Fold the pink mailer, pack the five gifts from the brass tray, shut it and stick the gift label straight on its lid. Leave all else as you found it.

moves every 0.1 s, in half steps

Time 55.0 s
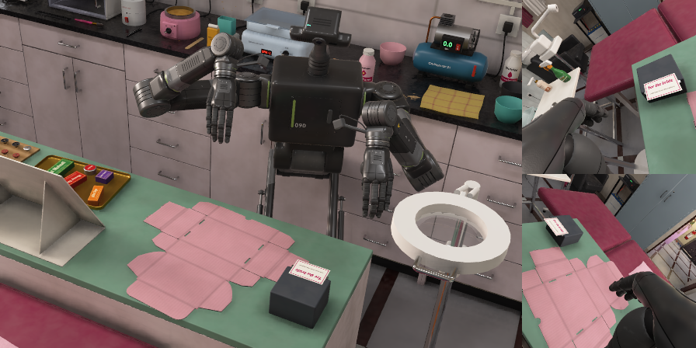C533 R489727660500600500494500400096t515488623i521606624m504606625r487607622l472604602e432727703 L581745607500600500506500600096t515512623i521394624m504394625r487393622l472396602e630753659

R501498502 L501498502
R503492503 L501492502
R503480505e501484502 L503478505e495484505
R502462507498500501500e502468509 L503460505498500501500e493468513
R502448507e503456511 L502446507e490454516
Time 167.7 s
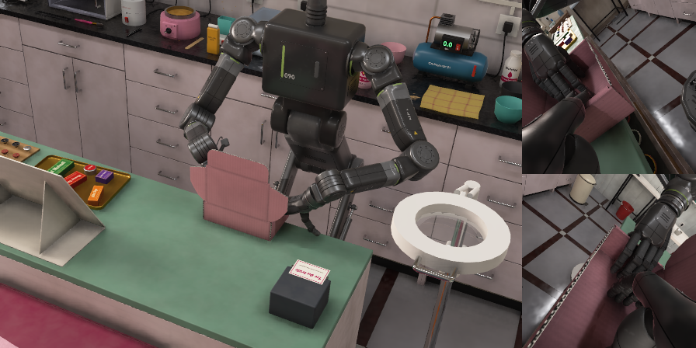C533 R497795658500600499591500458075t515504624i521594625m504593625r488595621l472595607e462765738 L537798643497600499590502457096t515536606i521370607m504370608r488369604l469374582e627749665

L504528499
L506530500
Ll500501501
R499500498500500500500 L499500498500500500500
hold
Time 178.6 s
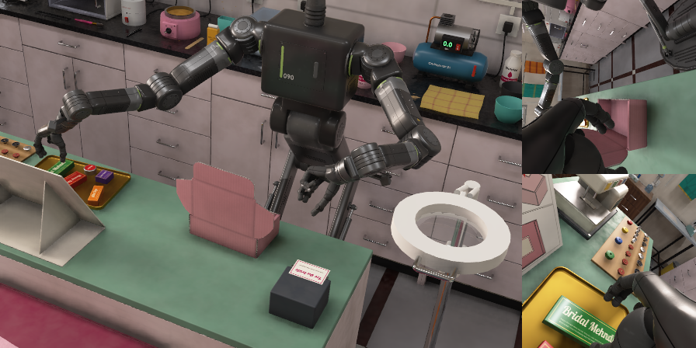C533 R352780700500600500407500538058t515510625i524583625m506584625r490540566l479539560e435741743 L545753611450583477535495406054t515488624i524419625m506418625r490460566l479461560e622731654

R503496503
hold
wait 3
R504496501 L504498501
hold
hold
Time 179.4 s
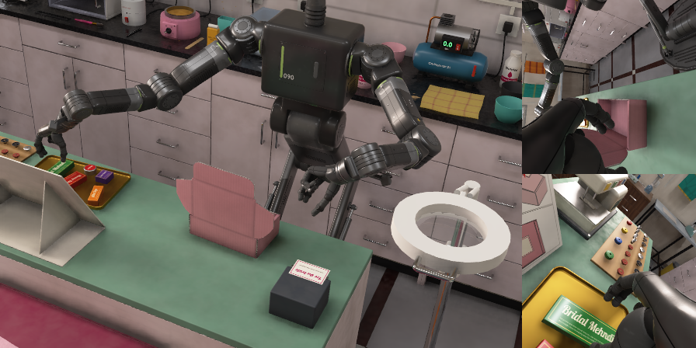C533 R353780700500600500407500537058t515510625i524583625m506584625r490540566l479539560e435742744 L546753611450583477535495406054t515488624i524419625m506418625r490460566l479461560e622731654

L502498501
hold
hold
R503528503
R503560503
R503570503
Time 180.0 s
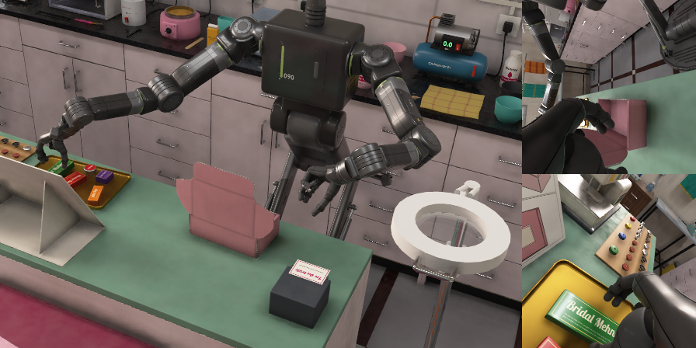C533 R353788700500600500407500537058t515510625i524583625m506584625r490540566l479539560e436743744 L546753610450583477535495406054t515488624i524419625m506418625r490460566l479461560e622731654

R502554501
R502530501
hold
hold
Rt500503500i500497500m500497500
Rt500505500i500495500m500495500
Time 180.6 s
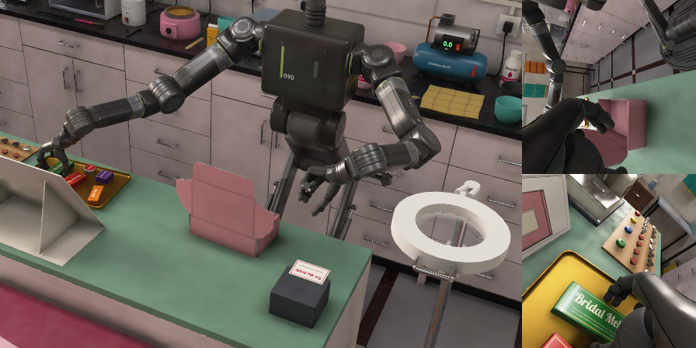C533 R353794700500600500407500537058t515511625i524583625m506583625r490540566l479539560e437744743 L546753611450583477535495406054t515488624i524419625m506418625r490460566l479461560e622731654

Ri500495500
Rt500504500i500495500m500495500
Rt500504500i500495500m500495500
Rt500504500i500495500m500495500
Rt500504500i500495500m500495500
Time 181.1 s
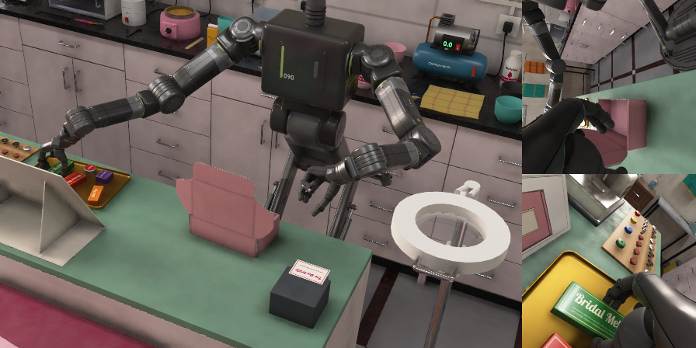C533 R353794700500600500407500537044t515517625i524575625m506575625r490540566l479539560e437744743 L546753610450583477535495406054t515488624i524419625m506418625r490460566l479461560e622731654

Rt500500499i500499500m501500500
Rt500507499i500497500m500498500r500500499l500500499
Rt501514498i499495499m500495499r500500497l501500497
Rt501519497i499492499m499492498
Rt501517497i499492498r500500497l501500497
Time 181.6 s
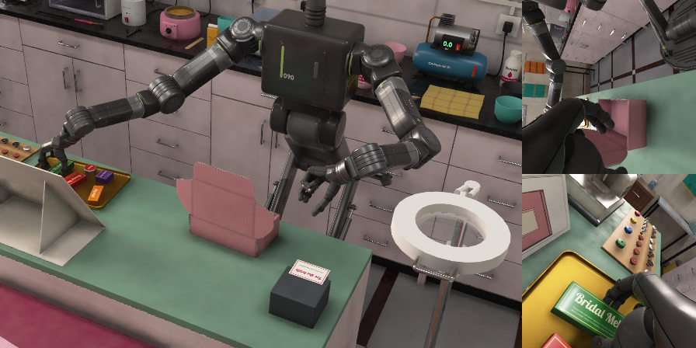C533 R353794700500600500407500537040t515519624i524574626m506574625r490540564l479539557e437744743 L546753610450583477535495406054t515488624i524419625m506418625r490460566l479461560e622731654

Rt501518496i499489498m500490497r500500497l501500497
Rr500500497
Ri499490498r500500497l500500498
Rr500500497l500500498
R502484501
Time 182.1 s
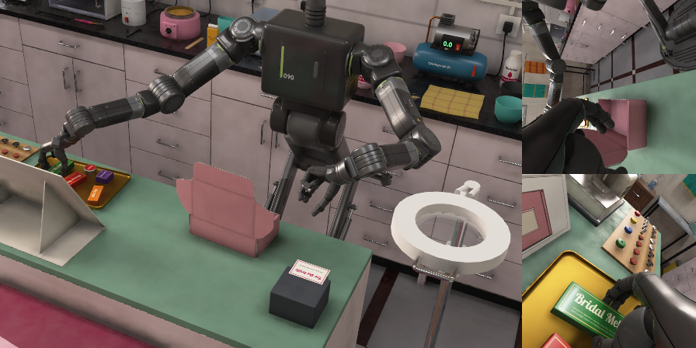C533 R353794700500600500407500537040t515519624i524573625m507574625r491540559l479539554e437744743 L546753610450583477535495406054t515488624i524419625m506418625r490460566l479461560e622731654

R502462501r500501498l500501498
R506434500500496500500
R518410496500490500500
R543414487500482500500r499501499l500501499
R577444475500470500500
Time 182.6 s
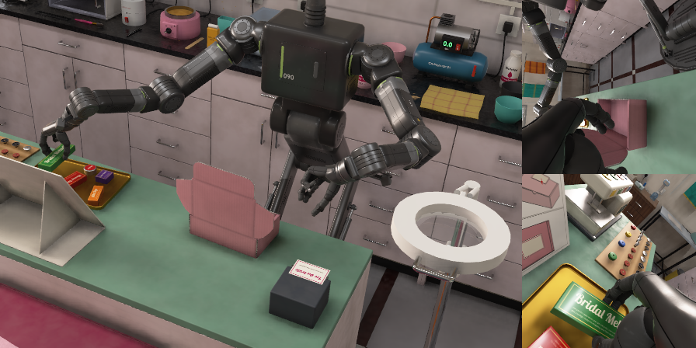C533 R358777698499600500404499529040t515519624i524573625m507573625r490541557l479541552e436745746 L546753611450583477535495406054t515488624i524419625m506418625r490460566l479461560e622730654

R602474467501462498500e524554535
R611488463501460498500r500501499l500501499e527552532
R612492461501460498500e529546524
R614496460501460498500e530540518
R614496462500460500500
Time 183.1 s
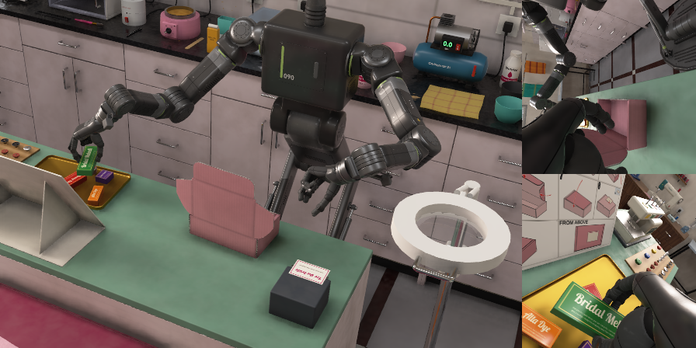C533 R386774689499600500400499495040t515519624i524573625m507573625r490542556l478542551e443758753 L546753610450583477535495406054t515488624i524419625m506418625r490460566l479461560e622731654

R612496461501462498500
R612496461501460498500
R612496459501460498500
R612496461501460498500
R612494461501460498500
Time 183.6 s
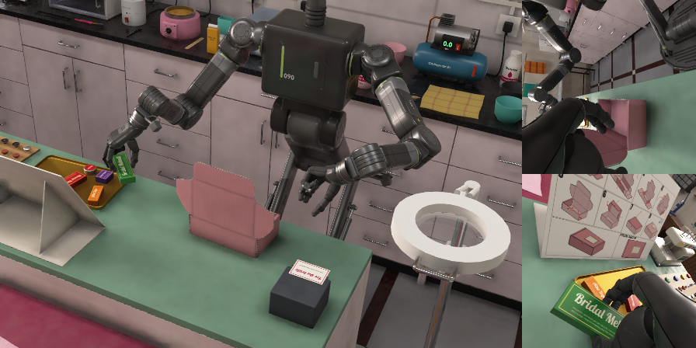C533 R414773679499600500408500462040t515519624i524573625m507573625r490542556l478542551e451765754 L546753610450583477535495406054t515488624i524419625m506418625r490460566l479461560e622730654

R609494463500462500500
R609494463500462500500e520512489
R609494463501460498500
R607494462499460498500
R609494463499460498500
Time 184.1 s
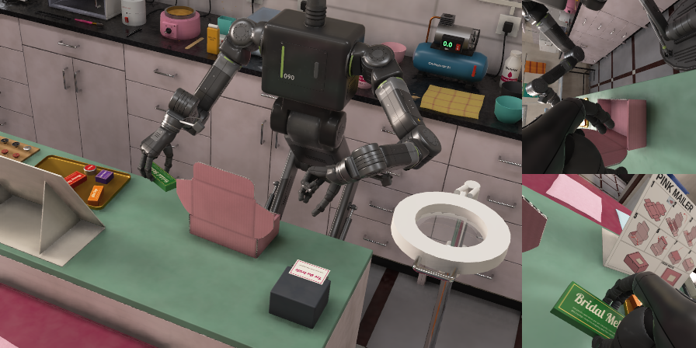C533 R441772669499600500426500433040t515519624i524573625m507573625r490542556l478542551e456768751 L546753610450583477535495406054t515488624i524419625m506418625r490460566l479461560e622731653

R609494463500462500500
R608494460500462500500
R607494456501460498500
R604496451499466498500t502518496m499491497r500501499
R601498446499478498500e524486450
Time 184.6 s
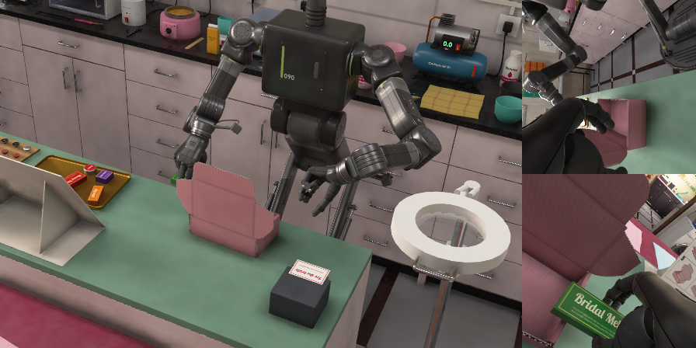C533 R469772657500600500451500413040t515519624i523573625m506573625r490542556l478542551e464769742 L546753610450583477535495406054t515488624i524419625m506418625r490460566l479461560e622731654

R600498444500490500500e507470444
R598498443e498458437
R596502443e501452434
R596506443e505448433
R582524449e516462448
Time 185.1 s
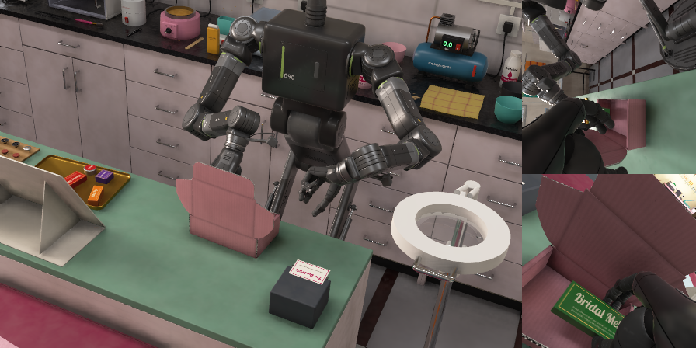C533 R493773642499600501453500412040t516519624i523573625m506573625r490543556l478542551e466758726 L546753610450583477535495406054t515488624i524419625m506418625r490460566l479461560e622730654

R559558458e526492474
R530580471e527516499
R510586486e519524515
R497570495e509520519
R496548501
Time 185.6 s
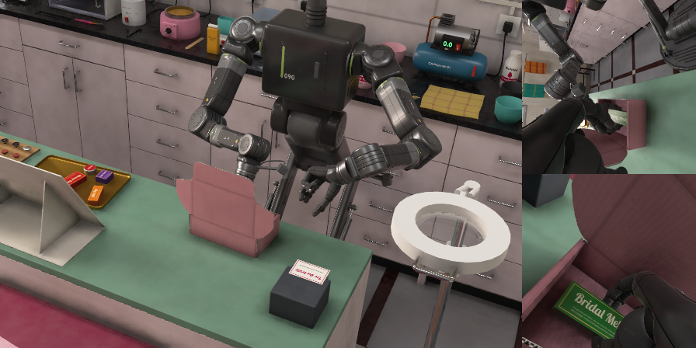C533 R499791636499600501453500412040t516519624i523573625m506573625r490543556l478542551e471760724 L546753610450583477535495406054t515488624i524419625m506418625r490460566l479461560e622730654

R498526501t500509499i500495499m500496499
Rt500501500i500499500m500499500
Rt500499500i500501500m500501500
R499498504t500499500i500502500m500502500
Rt500499500i500503500m500502500
Rt500498500i500503500m500503500
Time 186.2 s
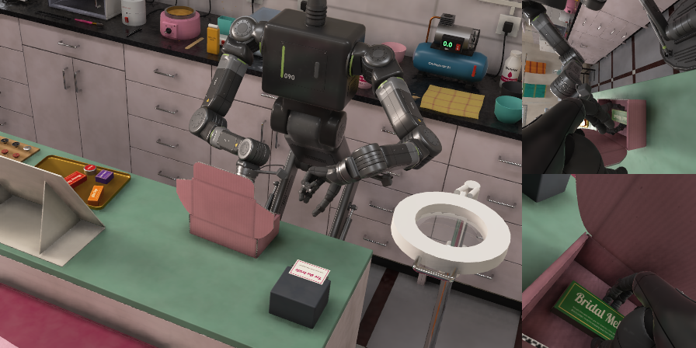C533 R499794636499600500453500412045t516516624i524576625m506576625r490543556l478542551e471761726 L546753610449583477535495406054t515488624i524419625m506418625r490460566l479461560e622730654

Rt500495500i500506500m500506500r500499504l500499503
hold
Rt500497500r500498507l501498506
Rr500499504l500499504
Rl500500503
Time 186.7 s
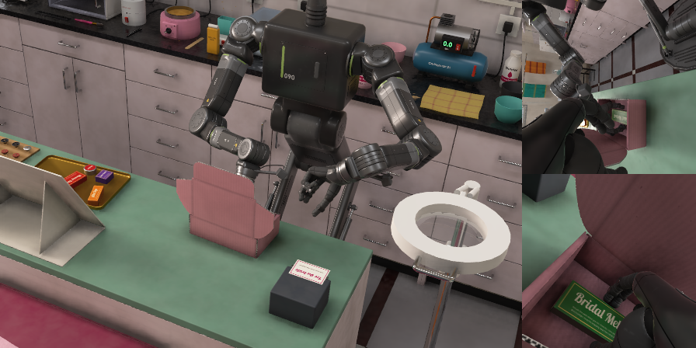C533 R499794636499600501453500412055t515511624i524581625m506581625r490541562l478540557e471761726 L546753610449583477535495406054t515488624i524419625m506418625r490460566l479461560e622730654

Rr500500502l500500502
hold
Rr500500502
Rr500500502l500500501
hold
hold
R498498501l501499501
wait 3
R500452506
R499406512
